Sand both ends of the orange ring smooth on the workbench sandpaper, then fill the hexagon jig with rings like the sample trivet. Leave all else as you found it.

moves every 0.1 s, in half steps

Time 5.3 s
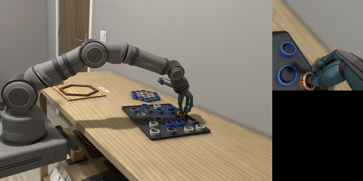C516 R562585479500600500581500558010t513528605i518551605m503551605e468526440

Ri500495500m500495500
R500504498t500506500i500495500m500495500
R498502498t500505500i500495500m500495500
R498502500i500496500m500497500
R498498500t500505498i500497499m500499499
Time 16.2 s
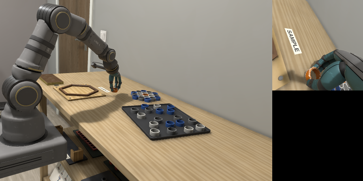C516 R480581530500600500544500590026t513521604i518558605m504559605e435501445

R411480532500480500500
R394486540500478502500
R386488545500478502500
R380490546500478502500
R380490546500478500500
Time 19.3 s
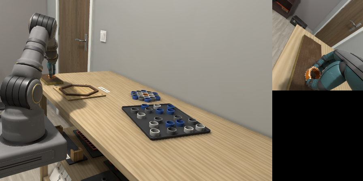C516 R388581565500600501481499598025t514521604i518559605m504559605e416510467

R502514498
R502518498
R502514498
hold
hold
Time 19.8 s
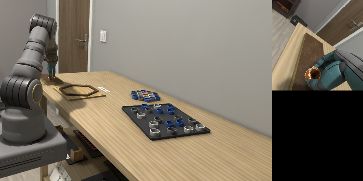C516 R388584565500600500481499598025t514521604i518559605m504559605e416511468

hold
R498500504
R476504535
R453510568
R450512586
R470514576
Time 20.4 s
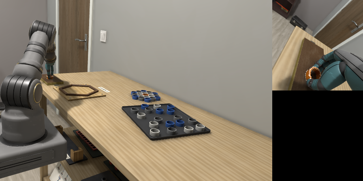C516 R382584574500600501481499598025t514520604i518558605m504559605e412519476

R509512539
R542510497
R567508452
R577508421
R564508408
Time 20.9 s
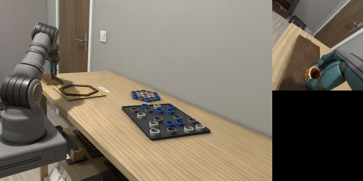C516 R388584573500600501481499598025t515521604i519559605m504559605e416517474

R537508417t501522493i498484495m500492498
R499508454
R465508496
R439508543
R428508577
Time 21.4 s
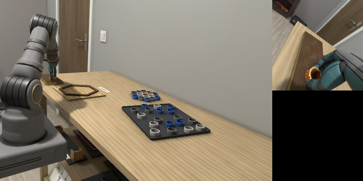C516 R388584566500600501481499598025t514520604i517558605m503558605e416512469

R444508587
R470508576
R508508537
R540508497
R567508452t500523493m501493498
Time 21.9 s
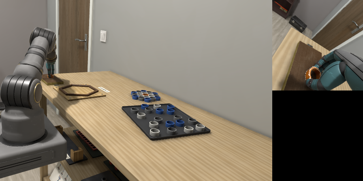C516 R382584579500600501481499598025t515520604i517558605m503558605e412523479

R577508421
R564508408
R537508417
R497508454
R465508496
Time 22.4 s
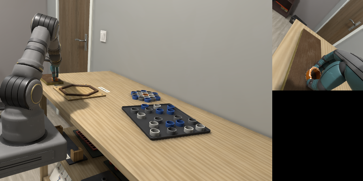C516 R392584564500600502481498598025t513520604i517558605m503559605e418510467

R439508543
R430508576
R444508587
R470508576
R509508539
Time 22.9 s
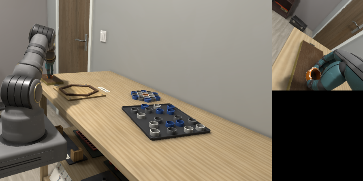C516 R380584577500600500481500598026t512520604i517558605m503558605e411522478

R540508497500500500500
R567508452
R575508421
R562508408
R537508417
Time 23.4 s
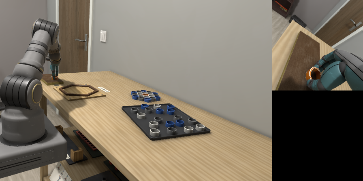C516 R391584569500600501481499598026t513520604i517558605m503559605e417513471

R497508454
R465508496
R439508545
R430508576
R444508587
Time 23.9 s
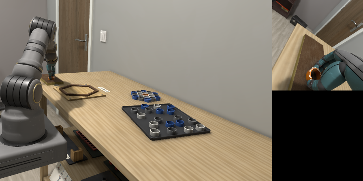C516 R384584570500600501481499598026t512520604i517558605m503559605e414515473

R470508576
R509508539
R540508497
R567508452
R575508419
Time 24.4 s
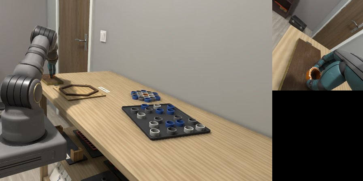C516 R385584577500600501481499598026t513520604i517558605m503558605e414520477

R562508408
R537508417
R497508454
R465508496
R441508543
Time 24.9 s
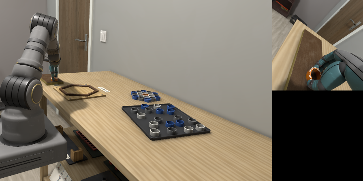C516 R391584564500600501481499598026t512520604i517558605m503559605e417510467

R430508576
R444508587
R468508576
R509508539
R540508497
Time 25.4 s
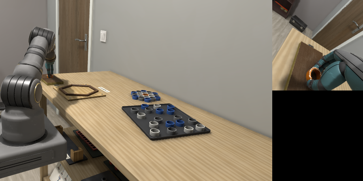C516 R380585579500600500481500598026t512520604i517558605m503558605e411524480

R567508452
R575508421
R564508408
R537508417
R497508454
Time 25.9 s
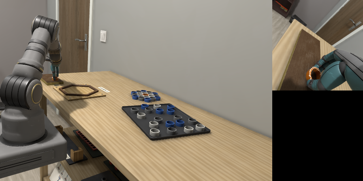C516 R392584566500600501481499598026t513520604i517558605m503559605e418511468

R469508490
R467508508t503524493i500486496
hold
R494508501
hold
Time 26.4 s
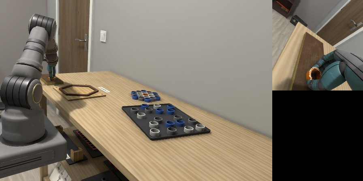C516 R388584565500600501481499598025t512520604i518558605m503559605e416511468

hold
R502496500t503518495i499489497m500494498
R504494502t501506499i500496500m500498500
R504494502t500499500i500501500m500501500
Rt499499500i500501500
Rt499498500i500501500m500502500
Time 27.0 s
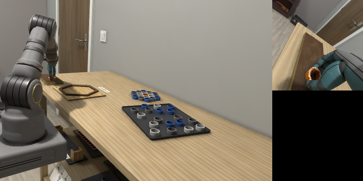C516 R388584565500600500481500598029t513518605i518560605m503560605e416511468

Ri500502500m500502500
Rt500494500i500506500m500506500
Ri500507500
Rt500496500i500504500
hold
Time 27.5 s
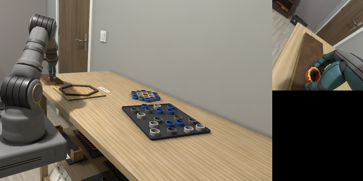C516 R388584565500600500481500598041t512512605i518566605m503566605e416511468

hold
R502498498500500498500
R502498498501500492500
R500498498504500483500
R496500498505500473500
R496502498506500465500
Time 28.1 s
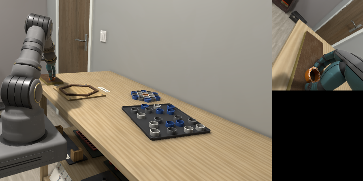C516 R388584565511599502481500598041t512512605i518566605m503566605e412511468

R496502498508500461500
R496502496507500459500
R496502496507500459500
R496500498508500461500t500502500i500498500m500498500
R496500498508500465500t501506500i499497500
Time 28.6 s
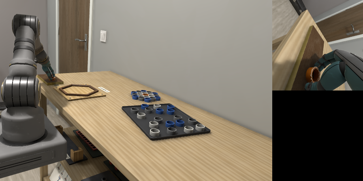C516 R388584565540591508481500598040t512513605i518565605m503566605e401512467

R496500498507500471500t500502500i500498500
hold
hold
Rt500499500
R502498500t500503500i500497500m500497500
R502498500500500500500t500505500i500495500m500495500
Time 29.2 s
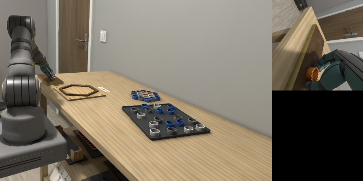C516 R387584565549587510481500598036t513515605i518563605m503564605e397513467

Rt500505500i500495500m500495500
Rt500505500i500495500m500495500
Rt500501500i500499500m500499500
Rt500505499i499497499m500499499
Rt501510498i499495499m500498499
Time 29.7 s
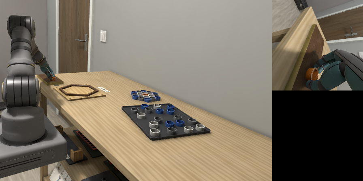C516 R387584565549587510481500598029t513518605i518559605m503560605e397513467

Rt501512497i499493498m501497499
hold
R502494500499500508500t501511497i500492498m501495499
R504490500496500519500m500495499
R506484501493500531500
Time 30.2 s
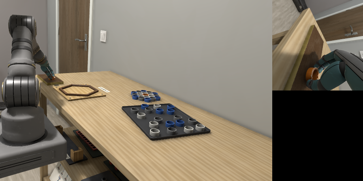C516 R387583565544590508481500598027t513519604i518559605m504560605e398512467

R508484501492500539500
R510484501493500543500
R510488501493500545500
R510492501491500545500
R510492501491500545500
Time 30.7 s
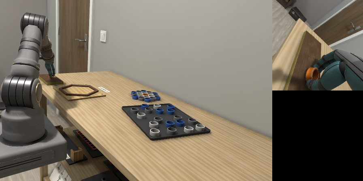C516 R388581565513599503481500598027t513519604i518559605m503560605e409510467

R510492501491500545500
R510494501491500545500
R510496501491500545500
R510498501491500545500
R510496501493500545500
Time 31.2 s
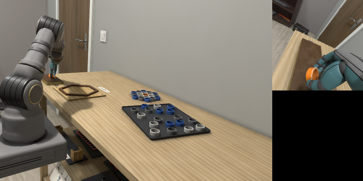C516 R388580565479598496481500598027t513519604i518559605m503560605e422512469

R510498501493500545500
R510498501493500545500
R510500499491500545500
R508502499491500545500
R508502501491500545500
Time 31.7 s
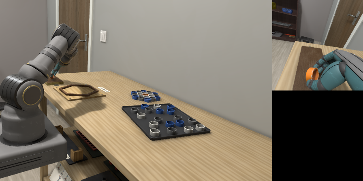C516 R389580565448585490481500598027t513519604i518559605m503560605e436519471

R508504501491500545500
R510504501493500545500
R508506499493500545500
R508508499493500543500
R506510499492500539500
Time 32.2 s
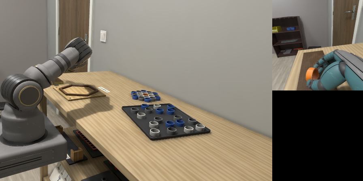C516 R390581566423563486481500598027t513519604i518559605m503560605e448530473

R506510499493500531500
R504508500496500521500
R502506498t500508499i500494499m500496499
Rt500503500i500498500m500499500
Rt500499500i500501500m500501500
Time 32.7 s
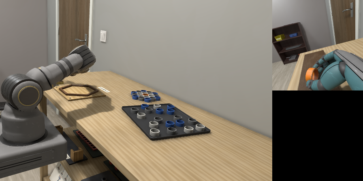C516 R390582566416553484482500598029t513518605i518559605m503560606e452537474

Rt500499500i500502500m500502500
Rt500499500i500502500m500502500
Rt500498500i500503500m500503500
Rt500495500i500505500m500505500
hold
hold
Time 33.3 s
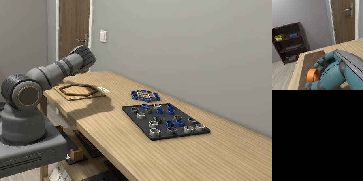C516 R390582566417553484481500598038t513514605i518565605m503565606e452537474

hold
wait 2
R500498498503500490500
R500496498504498479500
R498494496506498467500
R498494496508498461500
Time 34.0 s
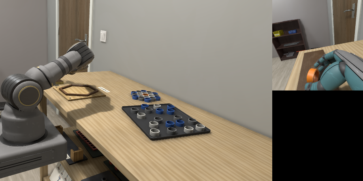C516 R390582566422561485481500598041t513513605i518566605m503566606e449533474

R496494496509498457500
R496494496509498455500
R494494497509498453500
R494494497511498452500
R494494497511498454500
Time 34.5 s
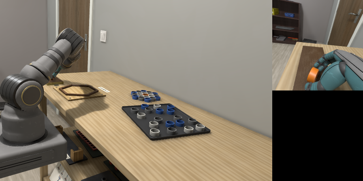C516 R389582565448585489479500598041t513513605i518566605m503566606e438521472

R496496496511498454500
R496496496509498455500
R493496495509498453500
R493498495511500452500
R493498495511500454500
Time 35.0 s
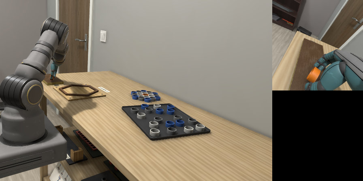C516 R389582565480598495478500598041t513513605i518566605m503566606e425513469

R496498496511498454500
R496498496511498454500
R494500497511498454500
R494500497511498454500
R494500497511498454500
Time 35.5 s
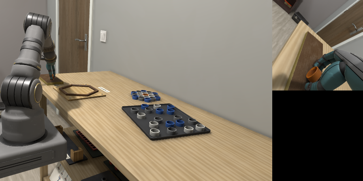C516 R388583565514599504477500597041t513513605i518566605m503566606e411510467

R496500496511498454500
R495502494511500454500
R496504496511500454500
R496504496511498452500
R496504496513498452500
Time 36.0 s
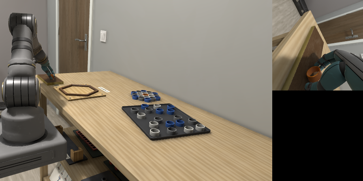C516 R388583564547588512476500597041t513513605i518566605m503566606e398511465

R496502496513498454500
R496504496513498456500
R498502498510498461500
R498502498508498467500
hold
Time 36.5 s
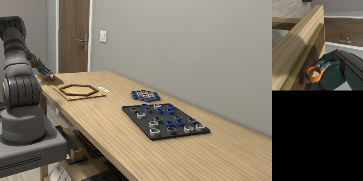C516 R388583564571567519474500597041t513513605i518566605m503566606e388515464

R502500498503500492500
hold
hold
hold
R500502502t500502500m500499500
R499502506t500506500i499497500m500498500
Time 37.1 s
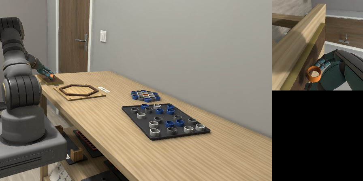C516 R388583564574564520474500597041t513513604i518566605m503566606e387515464

Rt500503500m500497500
Rt500505500i500495500m500494500
R502500500500500500500t500504500i500495500
Rt500504500i500495500m500494500
Rt500499500i500499500m500494500
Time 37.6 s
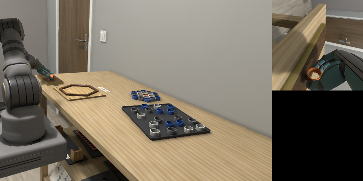C516 R387584565574564520474500597030t513518605i518561606m503560606e387516465

Rt500503499i500498499m500499499
Rt501508498i500496499m500499499
Rt501513497i500493498m501498498
hold
R502498500m500496499
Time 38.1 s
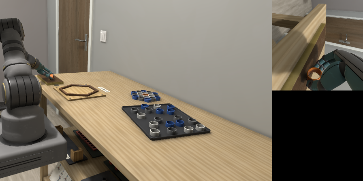C516 R387584565574564520474500597028t513519604i518559605m504560605e387516465

R502494500497500508500
R502488500494500519500
R504484500492500531500
R506484501490500539500
R506486501489500544500
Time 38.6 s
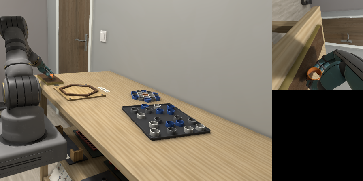C516 R387582565564575517474500597028t513519604i518559605m503560605e392513464

R506490501487500546500
R506492501487500546500
R508494501487500546500
R508494501489500546500
R508494501489500546500
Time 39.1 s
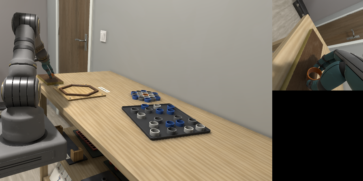C516 R387581565534593509474501597028t513519604i518559605m503560605e403510465

R508496501489500546500
R510498501487500546500
R510500501487500546500
R508500501487500548500
R508502501487500548500
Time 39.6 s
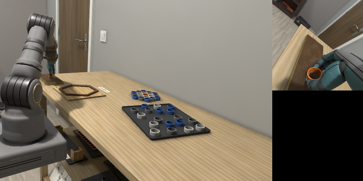C516 R388581565501600500474501597028t513519604i518559605m503560605e416511468

R508502501487500546500
R508504501489500546500
R508504499489500546500
R508506501489500546500
R508508501489500546500
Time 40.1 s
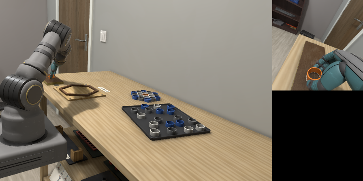C516 R388582565467594491474500597028t513519604i518559605m503560605e430516471

R508510501488500540500
R508508499492500533500
R504508500494500521500
R502508498t500508499i499495499m501497499
Rt500503500i500498500m500499500
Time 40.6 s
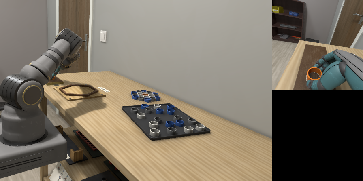C516 R388584565448584486474500597028t513519604i518559605m503559605e438523474

Rt500499500i500501500m500501500
Rt500499500m500502500
Rt500499500i500502500m500503500
Rt500498500i500503500
Rt500496500i500504500m499505501
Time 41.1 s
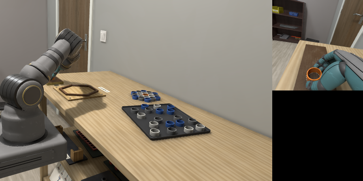C516 R388584565447584486474500597032t513516604i518562605m503560604e438523474

Rm499506501
Rt500498500m499507501
R502500500m499507501
Rm499507501
hold
R502500500500500498500
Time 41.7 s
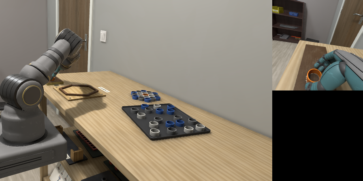C516 R388584565447584486474500597039t512513604i518565605m503565605e438523474

R500500500503502492500
R498500498504502481500
R496500498507504469500m500503502
R496500496508504461500
R496500496511506456500
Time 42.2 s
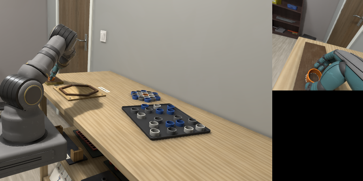C516 R388584565461591490476501597039t512513604i518565605m503566605e432518472

R496502496511506456500
R496502496509506457500
R498500498509506457500m499501500
R498500498508504461500
R500500498506504467500
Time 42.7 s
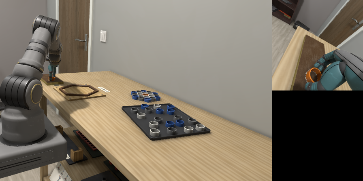C516 R388585565491600498480500598040t512513604i518565605m503568606e417511469

R500498498504502479500m499500500
Rm500499500
hold
Ri500501500
Rt500499500m501499499
Rt500502500i500498500m501496499
R502496498t501505499m501498499
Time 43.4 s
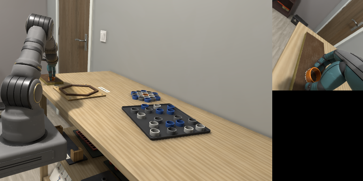C516 R388585565500600500481500598039t512513604i518565605m503566605e413511468

Rt500502500i500498500m500498500
Rt500504500i500496500m500496500
Rt500503500i500496500
Rt500504500i500496500m500496500
Rt500504500i500496500m500496500
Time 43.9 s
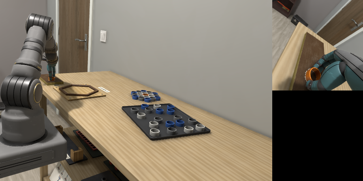C516 R388584564500600500481500598029t513518604i518560605m503560605e413510468

Rt500499500i500501500m500496500
Rt500501500i499500500m500501500
Rt501510498i499494499m500498499
Rt501520495i499488497m500496498
Rt501517496
Rt501517496i500488497m500494499
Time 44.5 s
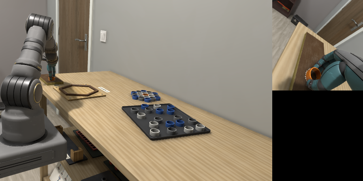C516 R388584564500600500481500598027t513520604i517559605m503559605e413510468

hold
hold
R486500520m501494498
R460506555
R447512581
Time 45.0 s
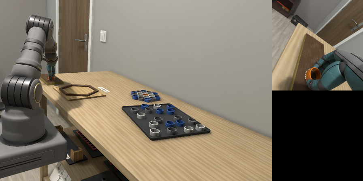C516 R385584568500600500481500598026t513520604i518559605m503559605e412513471

R457514585
R490514557t502520494i499488497m500494498
R526512519t502523492i499487496m500493498
R555508474t502525492i499486496
R575508435
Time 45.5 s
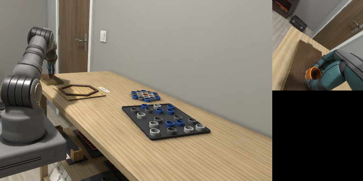C516 R383585578500600500481500598025t514521604i518559605m503559605e410522478

R572508411t501522493i499484496
R552508409m501492498
R517508434
R481508474
R450508520
